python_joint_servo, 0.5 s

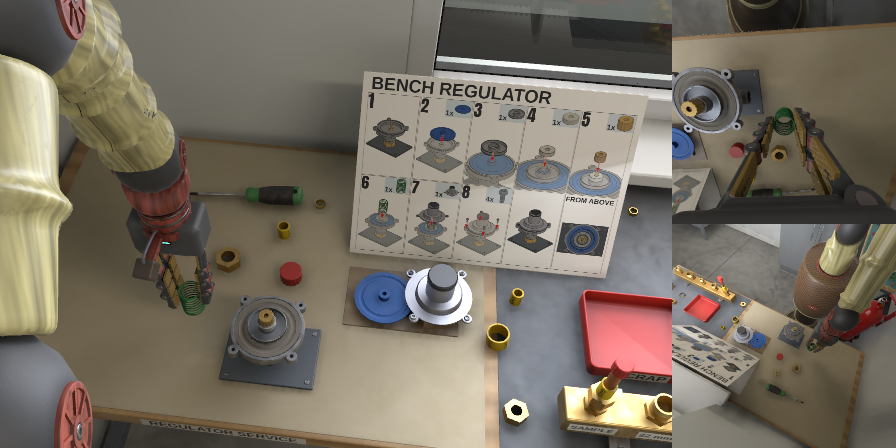R joints -8 10 41 103 -1 26 13, 488 63 101, 0 -1 -100, 6 100 -1, 32. Torso joints 253. Camera -37 -179 950, 61 4 -79, 7 -100 1
arm.servo_j([-0.140, 0.174, 0.710, 1.798, -0.018, 0.459, 0.221])
arm.gripper.move(0.032)
torso.move(0.253)

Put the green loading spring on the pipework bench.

arm.servo_j([-0.186, 0.283, 0.750, 1.725, -0.001, 0.375, 0.250])
arm.gripper.move(0.029)
